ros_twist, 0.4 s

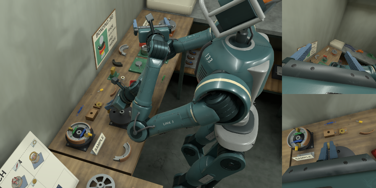R 518 106 928, 70 -1 -71, 0 -100 1, 7. L 376 -55 1298, 40 -91 -7, -92 -40 2, 110. Base. Camera 102 923 1888, 22 -68 -70, -95 -31 0

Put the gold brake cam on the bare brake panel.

right_twist: {linear: {x: -0.019, y: -0.035, z: -0.011}, angular: {x: 0.00, y: 0.00, z: -0.02}}
right_gripper: {position: 0.000}
left_twist: {linear: {x: 0.000, y: 0.000, z: 0.000}, angular: {x: 0.00, y: 0.00, z: 0.00}}
left_gripper: {position: 0.110}
cmd_vel: {linear: {x: 0.000, y: 0.000}, angular: {z: 0.000}}
